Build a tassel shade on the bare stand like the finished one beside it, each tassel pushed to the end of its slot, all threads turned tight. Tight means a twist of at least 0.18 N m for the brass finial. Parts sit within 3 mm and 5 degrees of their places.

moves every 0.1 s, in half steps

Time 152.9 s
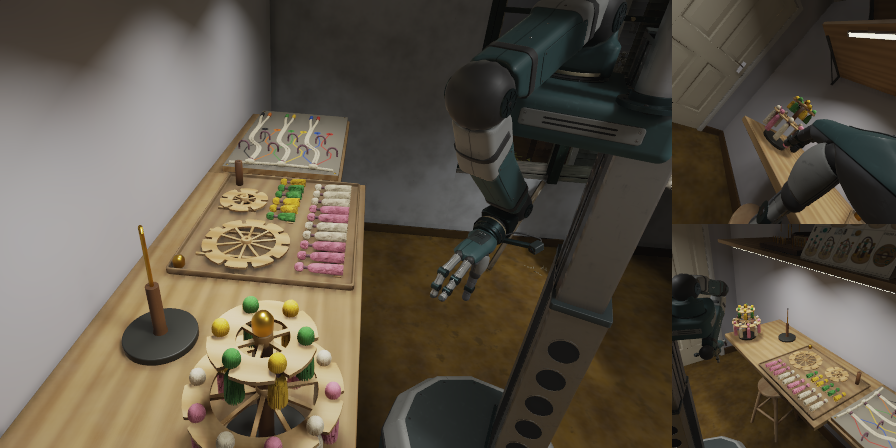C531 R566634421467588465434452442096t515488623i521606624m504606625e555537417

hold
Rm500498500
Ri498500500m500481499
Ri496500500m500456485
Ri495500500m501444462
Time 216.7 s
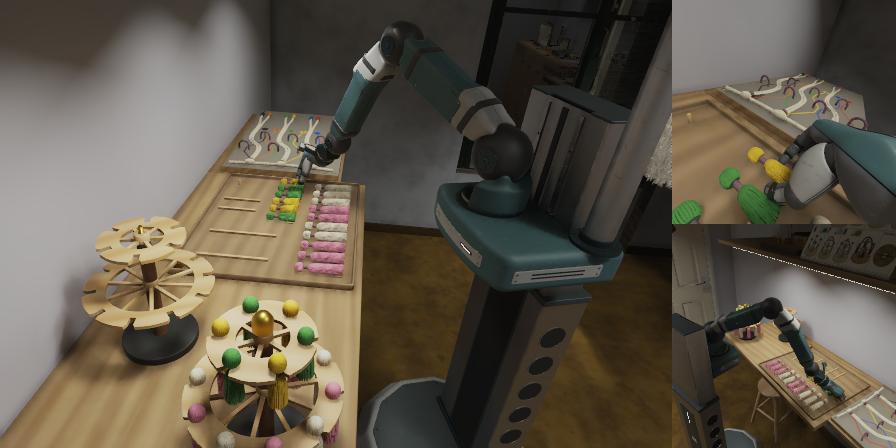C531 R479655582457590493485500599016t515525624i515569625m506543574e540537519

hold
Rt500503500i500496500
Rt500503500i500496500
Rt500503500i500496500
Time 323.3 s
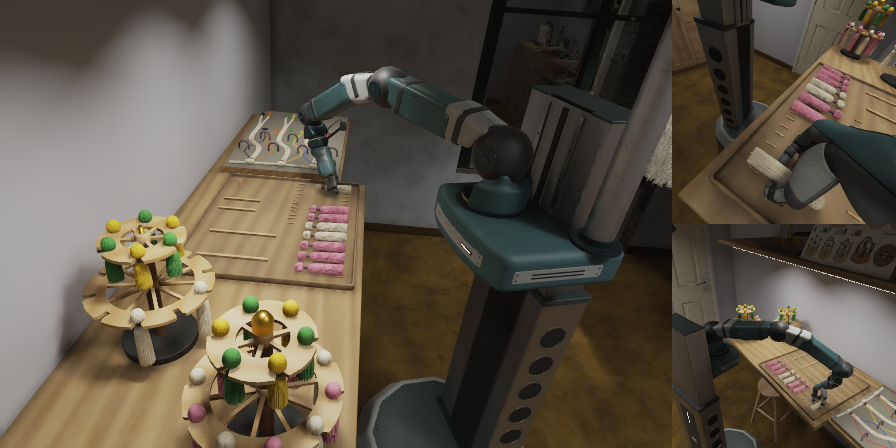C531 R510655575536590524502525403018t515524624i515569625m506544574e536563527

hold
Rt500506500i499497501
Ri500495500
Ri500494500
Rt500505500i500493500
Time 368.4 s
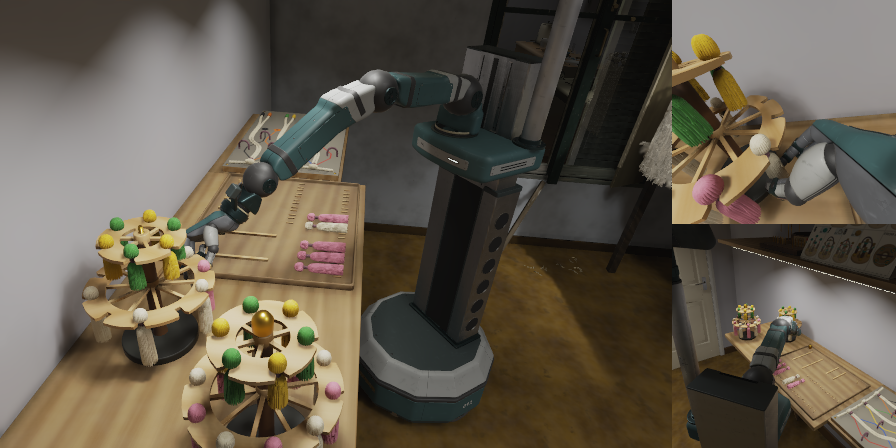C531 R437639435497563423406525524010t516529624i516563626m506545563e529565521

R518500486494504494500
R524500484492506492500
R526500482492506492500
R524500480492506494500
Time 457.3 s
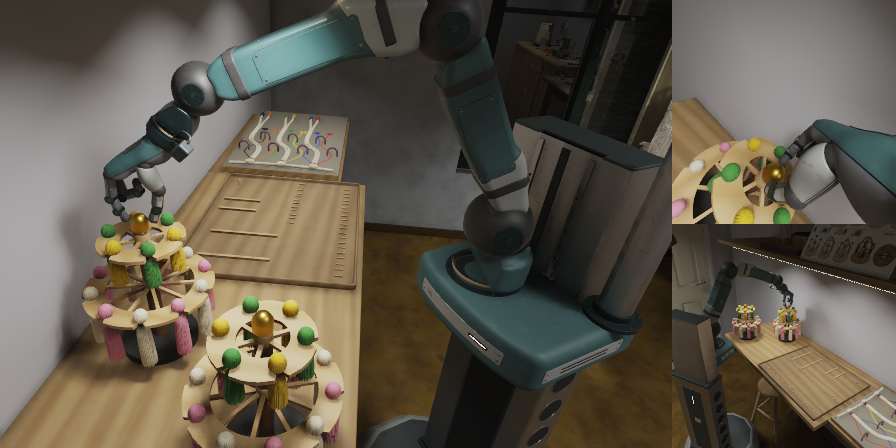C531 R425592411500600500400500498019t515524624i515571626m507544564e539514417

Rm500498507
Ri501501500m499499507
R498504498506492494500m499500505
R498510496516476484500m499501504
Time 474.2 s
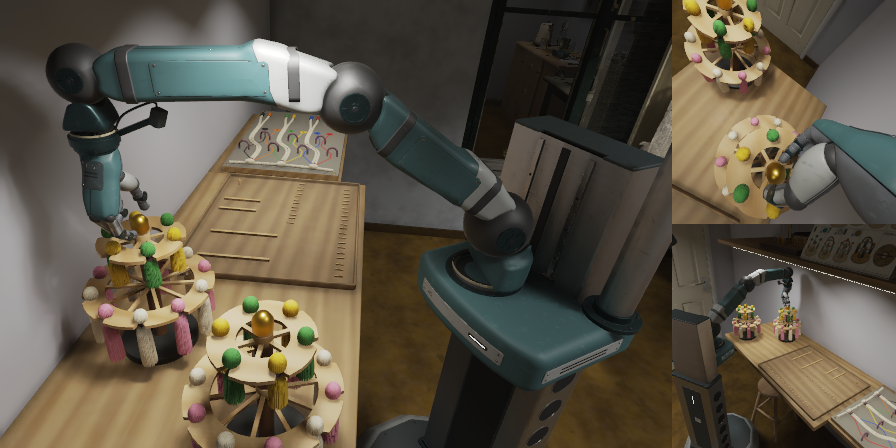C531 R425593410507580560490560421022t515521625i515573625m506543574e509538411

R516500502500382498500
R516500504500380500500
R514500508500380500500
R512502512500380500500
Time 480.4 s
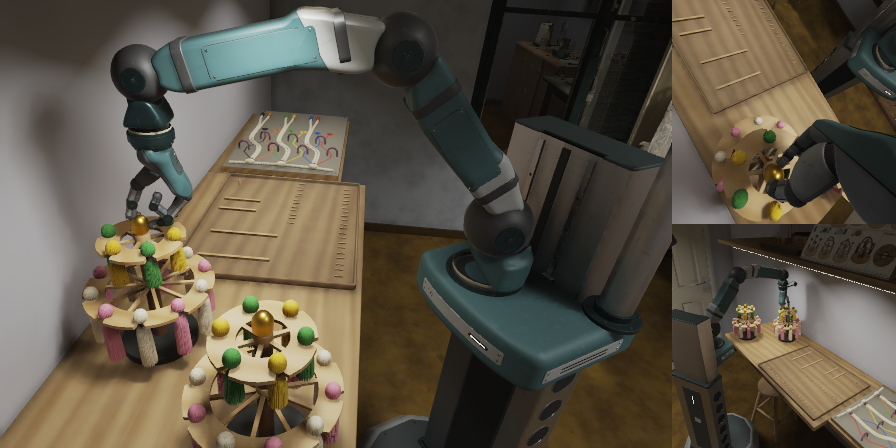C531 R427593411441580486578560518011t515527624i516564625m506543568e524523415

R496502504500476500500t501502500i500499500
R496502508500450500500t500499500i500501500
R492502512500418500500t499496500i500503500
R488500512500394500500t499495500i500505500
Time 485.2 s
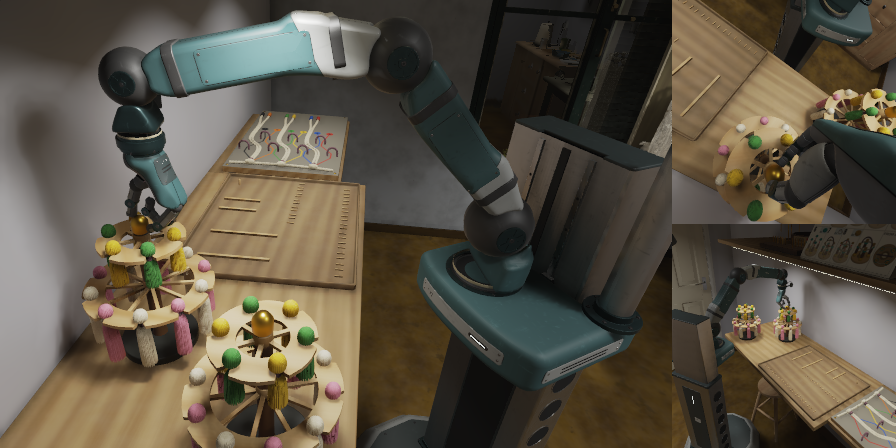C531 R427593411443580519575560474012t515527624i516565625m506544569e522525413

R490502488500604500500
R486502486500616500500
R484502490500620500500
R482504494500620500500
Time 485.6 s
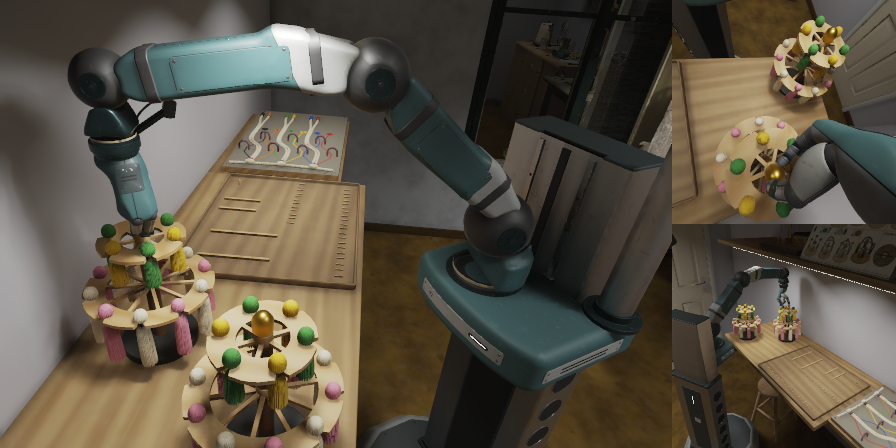C531 R426593409476580555533560427012t515528624i516565625m506543569e516531411

R482504498500620500500
R482504502500620500500
R482502508500620500500
R482502512500620500500
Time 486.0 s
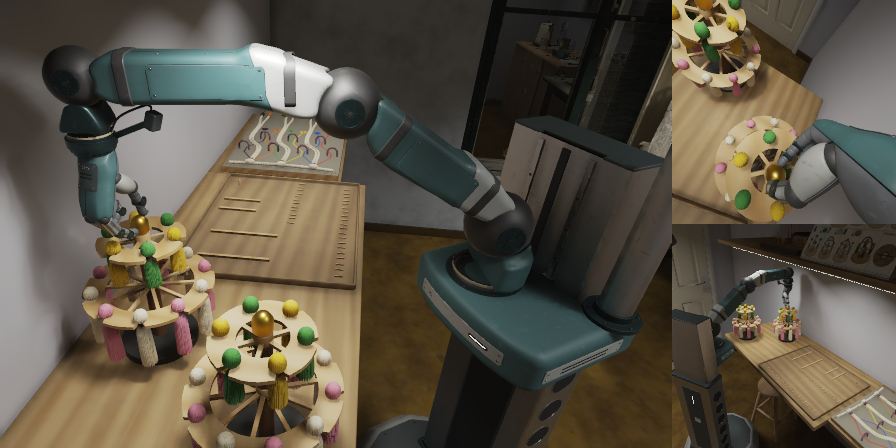C531 R425593409526580555467560428011t515528624i516565626m506543569e507542411

R486504514500620500500
R490504518500620502500
R492502520500620500500
R496502522500620500500
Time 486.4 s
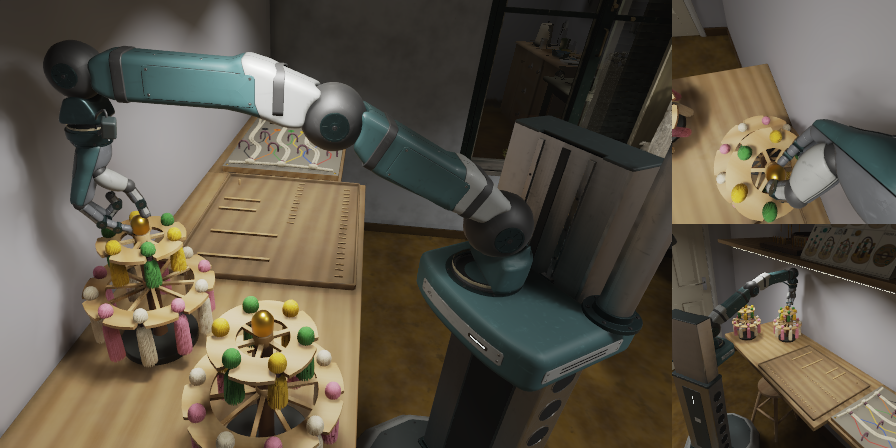C531 R423593410558580517423560478011t515528624i516566626m506543569e503548414

R500504522500618500500
R506502522500618500500
R510502520500620500500
R512504516500620500500
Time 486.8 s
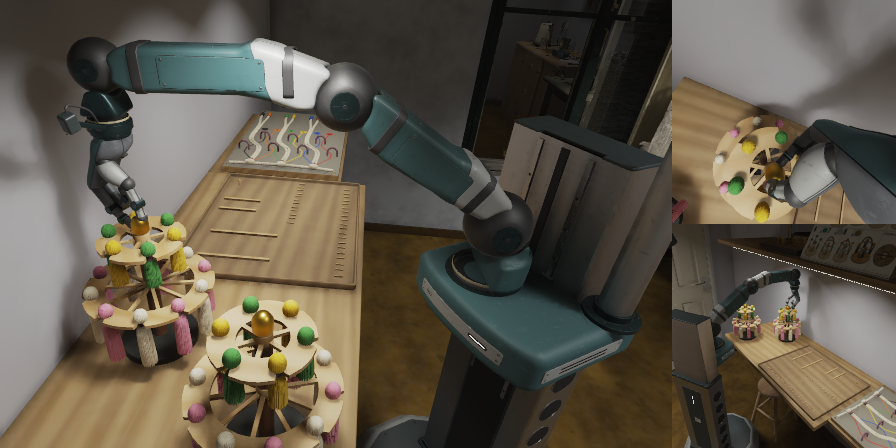C531 R423593412551580468432560543011t516528624i516565625m506543569e507541418

R516502514500620500500
R520502510500620498500
R522504506500620498500
R522502502500620500500
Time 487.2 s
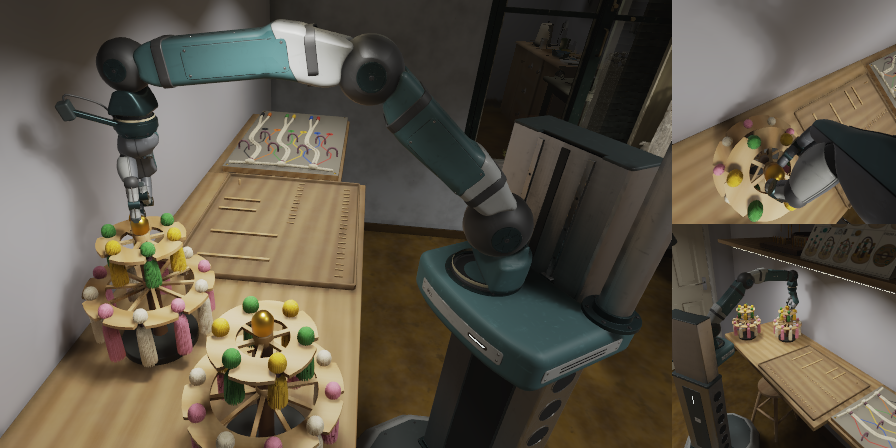C531 R425593413509580440488560579012t517527624i516565625m506543569e515531420

R522502498500618500500
R520502494500618498500
R518502490500618498500
R516502486500620500500
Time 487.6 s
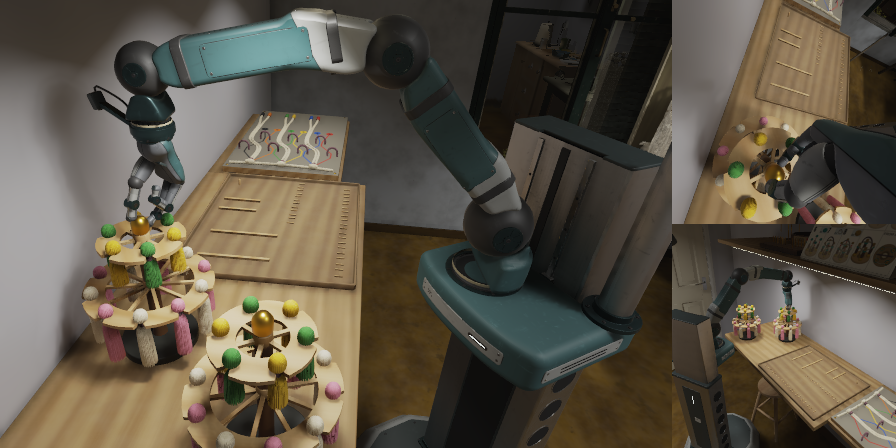C531 R426593413461580454551560561012t516527624i516565625m506543568e523524418

R512502484500616500500
R508504486500596498500
R504502488500570498500
R502502492500538498500
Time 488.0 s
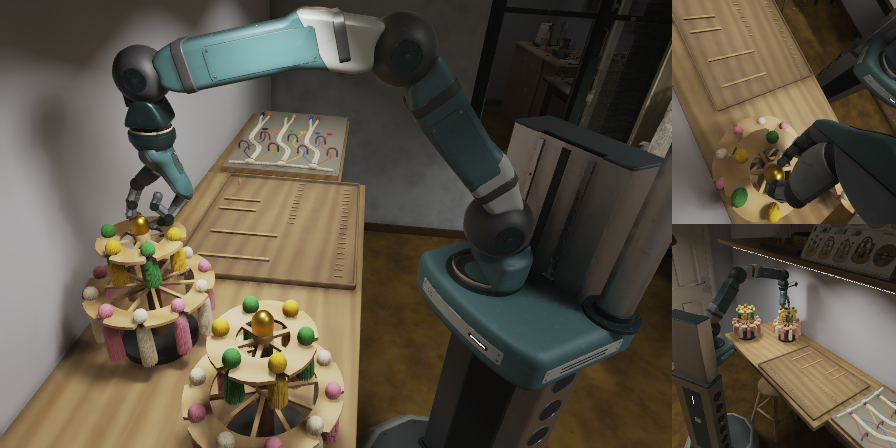C531 R427593412442580485577560520012t516527624i516564625m506543568e524523415

R500502496500514500500
hold
hold
R498502502500476500500t500504500i500497499
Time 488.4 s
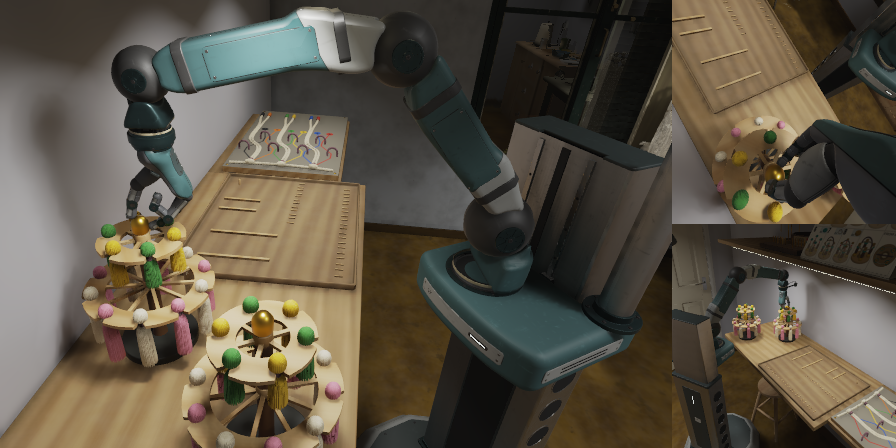C531 R427594412441580486577560519012t516527624i516564625m506543568e524523415

R496502506500448500500t500501500i500499500
R492500510500414500500t500499500i500501500
R488500510500392500500t499497500i500503500
R486498510500380500500t499495500i500505500
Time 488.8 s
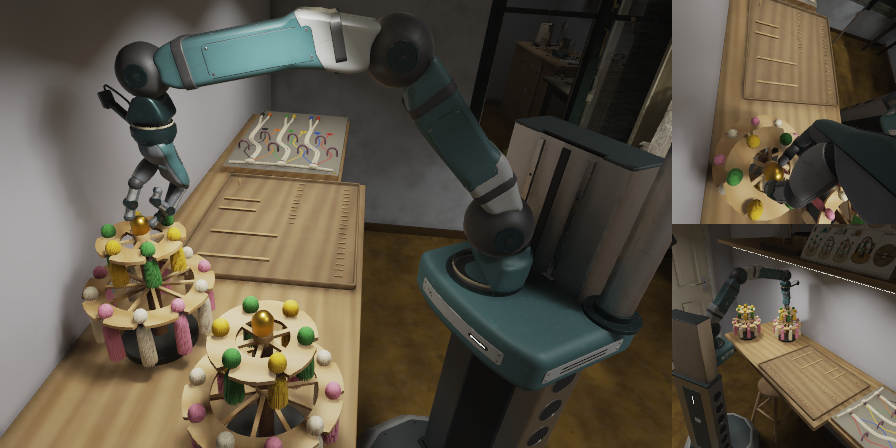C531 R426593412462580454551560561015t516525624i516567625m506543568e524524417

R484498508500378500500t499496500
R484498504500378500500t500498500
R484500502500378500500
R484500500500378500500
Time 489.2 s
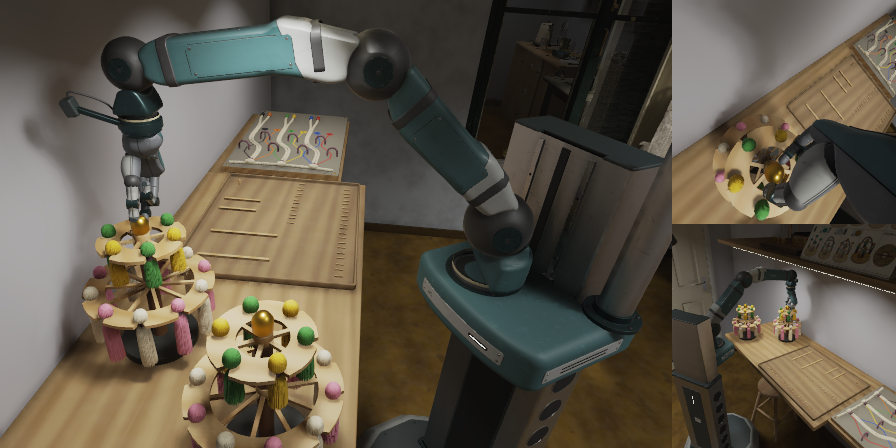C531 R425593413511580441486560579019t516522624i516570626m506543568e517529419

R486500496500380500500i500502500m500500501
R486500490500380502500m500500503
R488500486500378502500t499499500m500500504
R492502486500378500500m500500504
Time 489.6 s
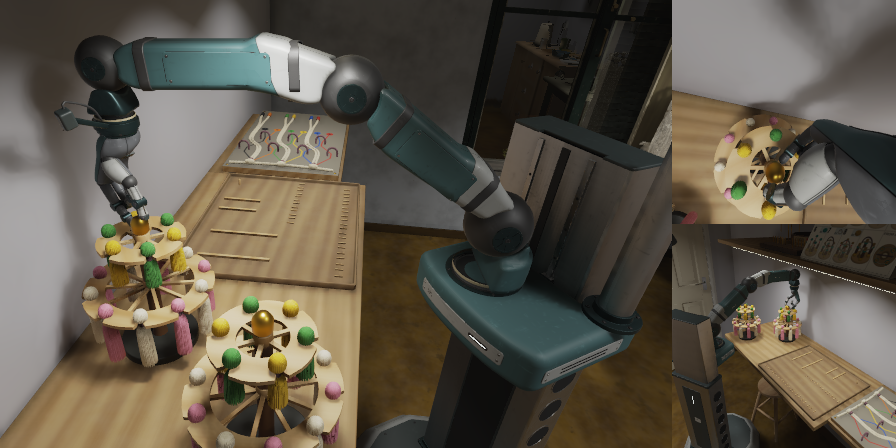C531 R424593412552580470431560540021t516522624i516572626m506543572e509539419

R494502486500378500500m500500503
R498500484500378500500
R502500482500378500500
R506500484500380500500
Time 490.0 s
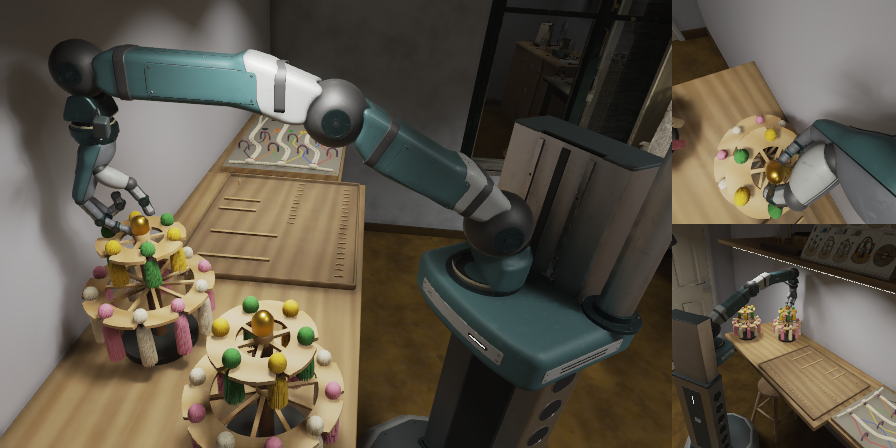C531 R424593411556580520425560473021t515522624i516572626m506543574e503547415

R508500486500380500500
R512498488500380500500
R514498490500378500500
R516500494500378500500
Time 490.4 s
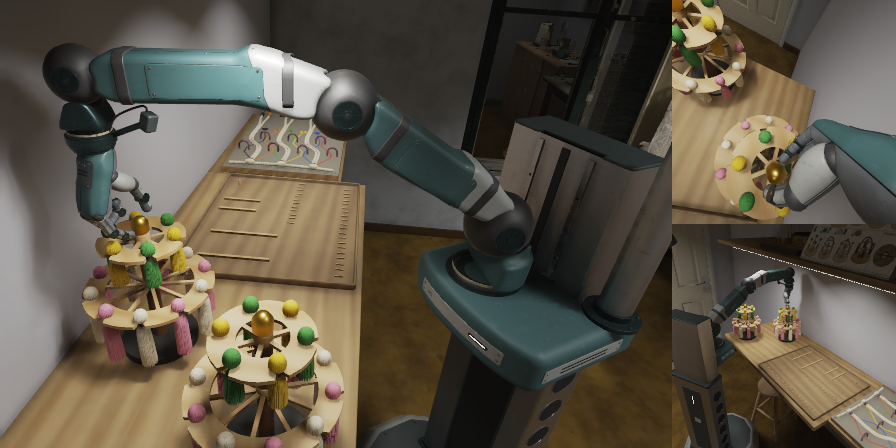C531 R425593410521580556471560425021t515522624i516572626m506543574e506542412

R516500498500378500500
R516500500500380498500
R516502502500380498500
R516502506500378500500
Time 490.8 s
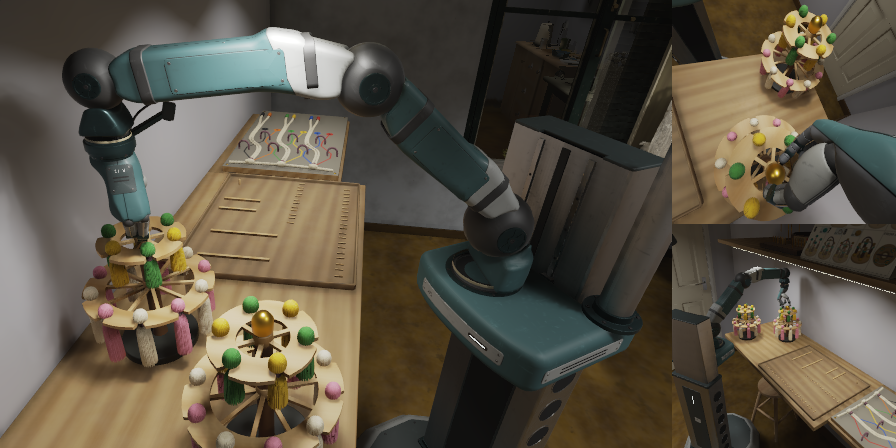C531 R426594410471580553538560430021t515522624i516572626m506543574e514533411

R514502510500382500500
R510502510500404500500
R504502508500430500500
R502500504500460500500
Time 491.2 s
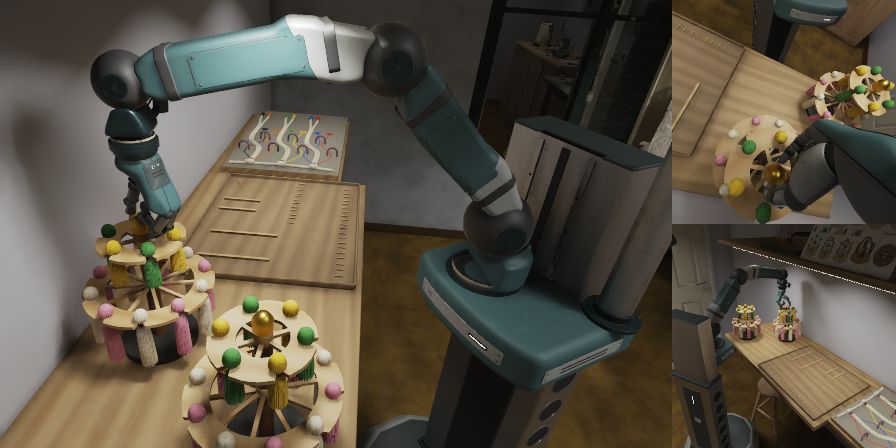C531 R427594410445580526572560465021t515522624i516572626m506543574e521526412

hold
R500500500
hold
hold
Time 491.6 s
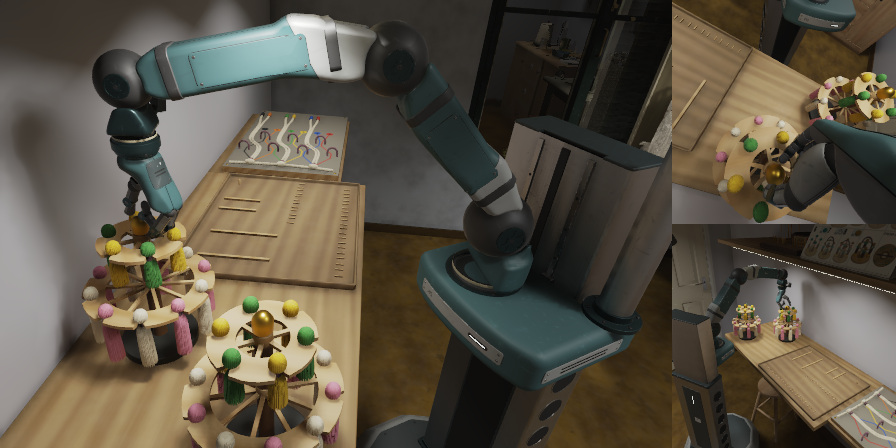C531 R427594410445580524573560467021t515522624i516572626m506543574e521526412

hold
Rt500505500i500495500
hold
Ri500495500
Rt500504500i500495500
Rt500499500i500494500
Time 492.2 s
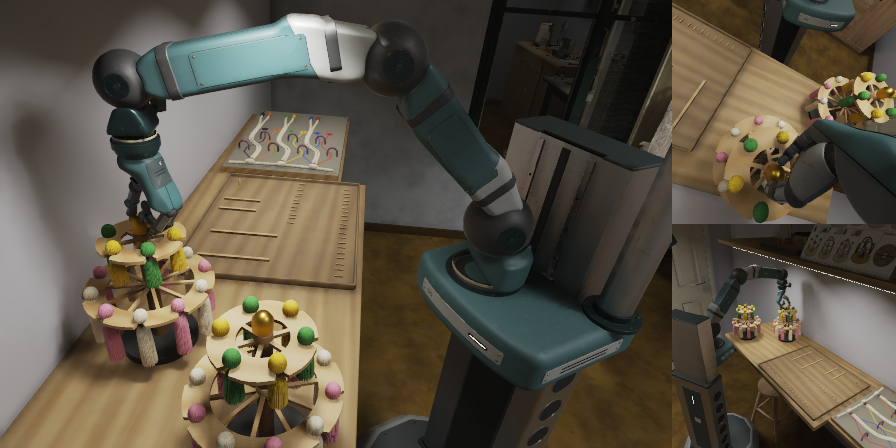C531 R427594410445580525573560467015t515525625i516567626m506543574e521526412

Rt500503499i500496499
Rt500506499i500494498m500500498
Rm500500497
R498500500500512500500t500508499i500493499m500500497
R498500496500532500500i501493499m500500497
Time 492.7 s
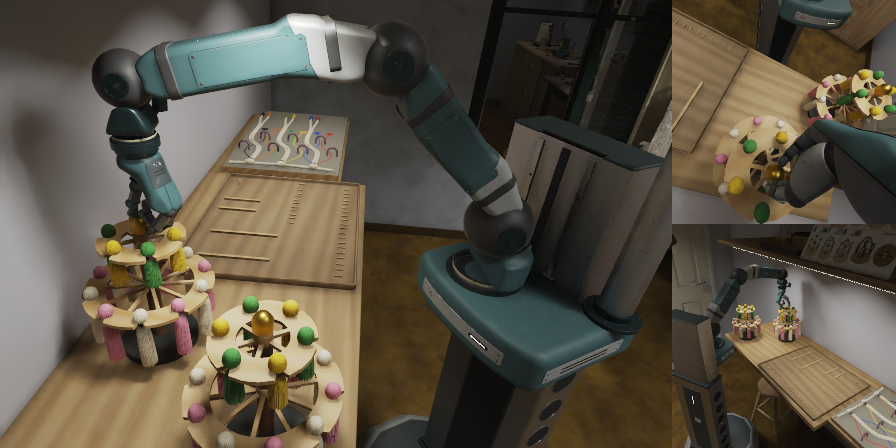C531 R427594410446580528571560463012t514527624i515565626m506543571e521526412

R494502492500558500500
R490502492500584500500t502507498i501494498m500500498
R486502492500602500500
R484502494500608500500
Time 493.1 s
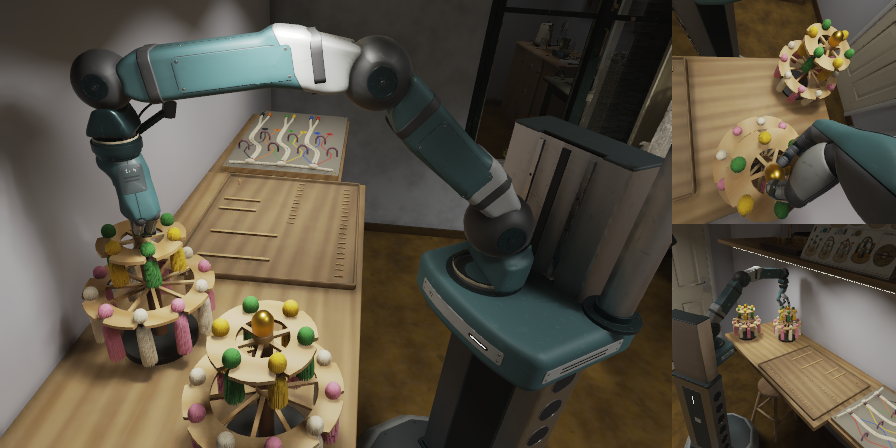C531 R426593409472580554537560429011t515528624i516565625m506543569e516531411

R484502498500608500500
R484502502500608500500
R484502504500608500500
R484504508500610500500
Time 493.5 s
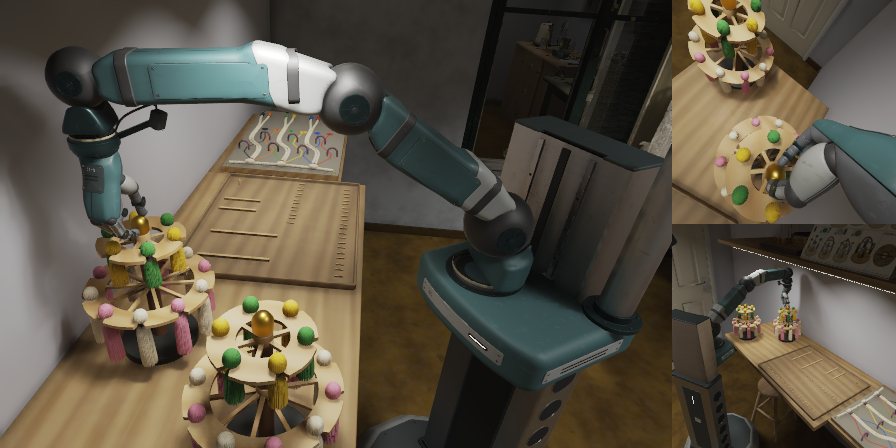C531 R425593409517580558477560424011t515528624i516565625m506543569e508540411

R486504510500608500500
R488502514500608500500
R490502516500608500500
R494502518500608500500
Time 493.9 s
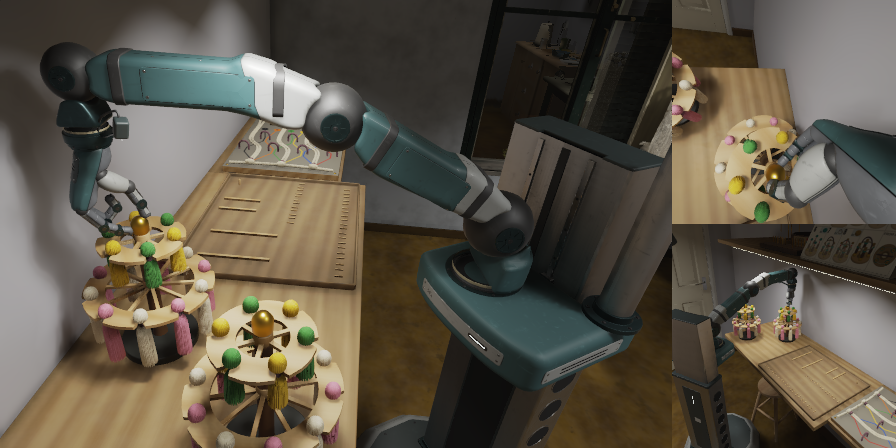C531 R424594410553580529430560461011t515528624i516566625m506543569e503547413

R498502518500590500500
R500502512500556500500
R502502508500528500500
R502502506500518500500t500504500i500492499
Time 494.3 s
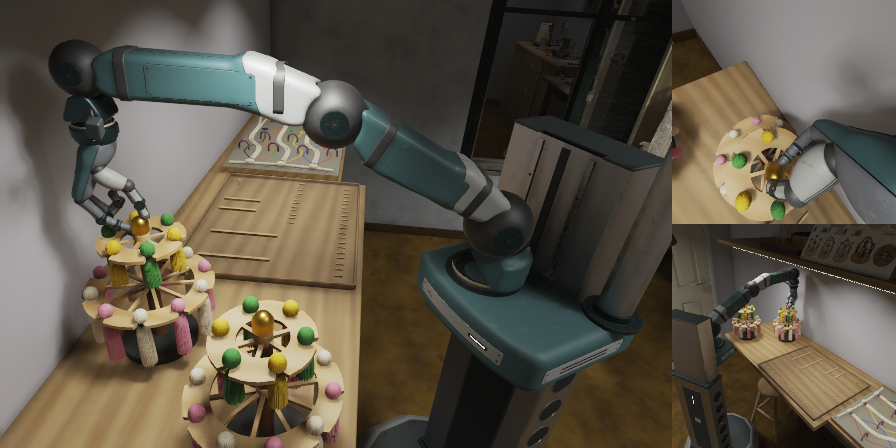C531 R423594411560580508421560489011t516529624i516566625m506543569e503547416

R504502506500518500500
R504502506500518500500
R504504506500514500500
R504504506
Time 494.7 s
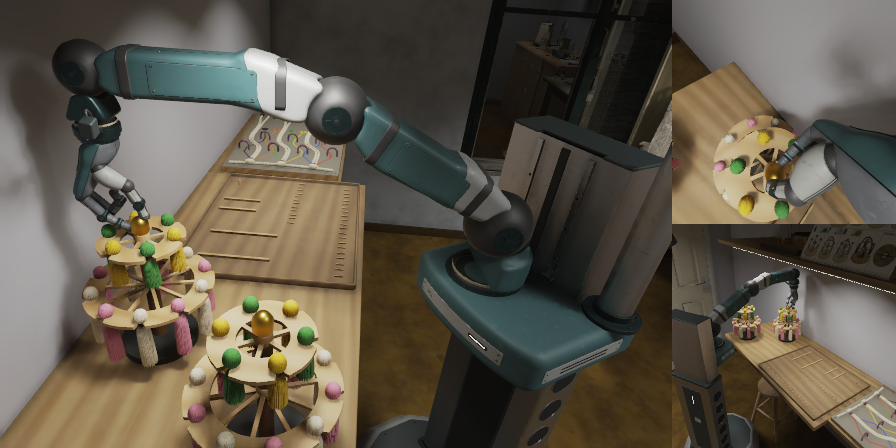C531 R423593411560580501420560499011t515528624i515565626m506543569e503546416

hold
hold
R500500500500500500500
hold
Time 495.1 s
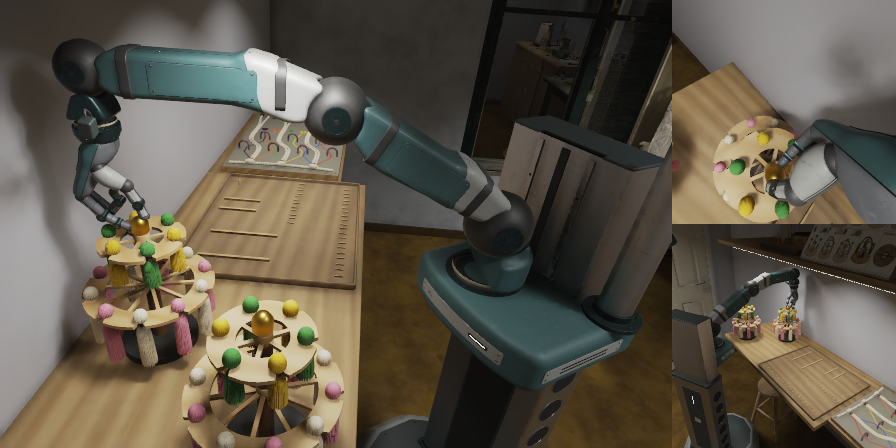C531 R423593410559580501420559499011t515528624i515565626m506543569e503546416

R502500502
hold
R500500500500500500500
hold
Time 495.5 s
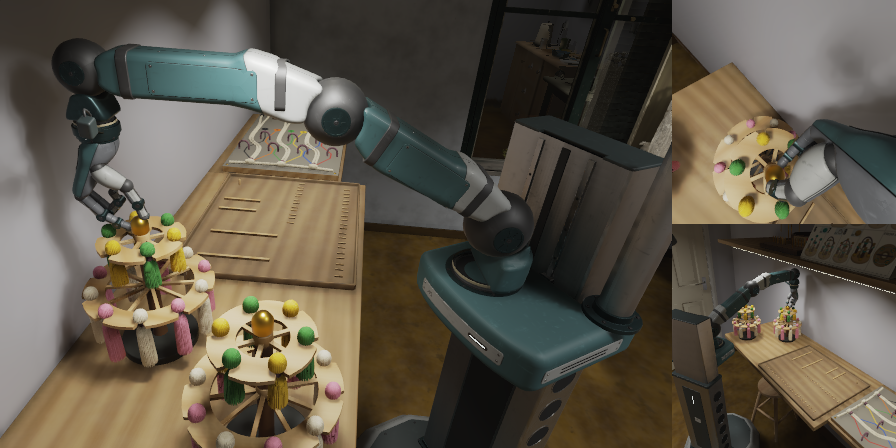C531 R423593410559580501420559499011t515528624i515564626m506543569e503546416

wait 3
Rt500503499i500497499
Rt499500500i500499500
Rt500498500i500502500
Rt500496500i500504500
Rt500492500i500509500m500500501
Rt501493500m500500502
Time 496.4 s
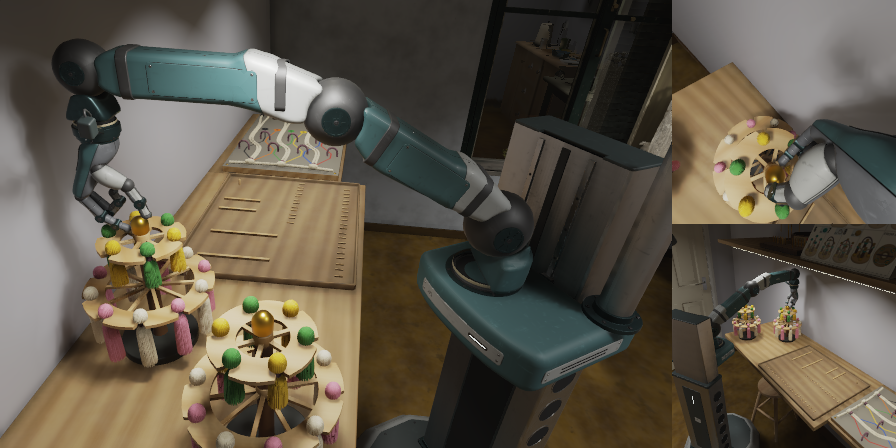C531 R423593410560580501420560499020t514522624i515571626m506543569e503546416

Rt501497500i500504500
Rm500500504
R502498502500498508500t500501500m500500504
R508498504500498524500m500500502
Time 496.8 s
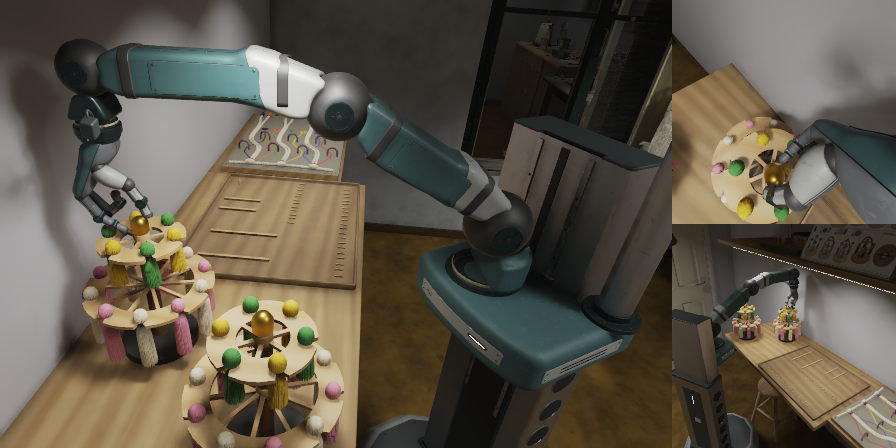C531 R423594411556583501417556498023t515521624i515573626m506543573e505544416

R516498504500500544500i500499500m500501502
R520498502498500560500
R518502502498500568500
R516506500498500562500
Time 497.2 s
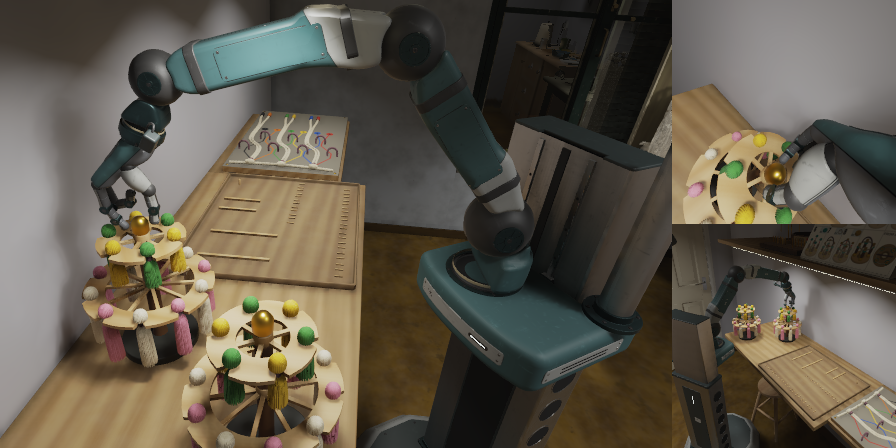C531 R425594411518598500402518498022t515521624i515573626m507544574e527521417

R514510500500500550500
R508508500500500530500
R502504500500500512500
hold
